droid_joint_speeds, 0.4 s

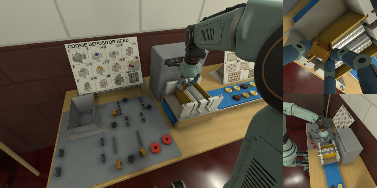R joints 17 4 97 -4 60 54, 438 -158 1044, 11 -16 -98, 36 -91 19, 18, tips 0 -38 146, 6 3 146, -5 3 146. Torso joints 184. Base. Camera 56 189 1436, 68 -21 -70, -29 -96 0

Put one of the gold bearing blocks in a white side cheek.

[0.03, 0.03, -0.05, 0.01, 0.00, 0.24, 0.98, 0.000, 0.000, 0.000, 0.000, 0.000, 0.000, 0.000, 0.000, 0.000, 0.000, -0.001, 0.005, 0.000]
